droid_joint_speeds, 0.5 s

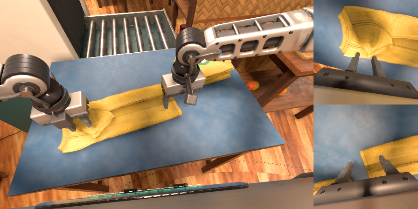R joints 88 34 -104 114 -98 77 -111, 371 -102 81, 0 0 -100, -20 98 0, 77. L joints 78 61 -96 132 -106 82 84, 312 209 82, 0 0 -100, 21 -98 0, 36. Torso joints 439. Base. Head -5 57. Camera 110 -6 478, 54 -5 -84, -9 -100 0

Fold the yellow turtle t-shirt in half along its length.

[0.00, 0.00, 0.00, 0.00, 0.00, 0.00, 0.00, 0.30, 0.00, 0.00, 0.00, 0.00, 0.00, 0.00, 0.00, 0.67, 0.000, 0.000, 0.000, -0.100, 0.00, 0.00]
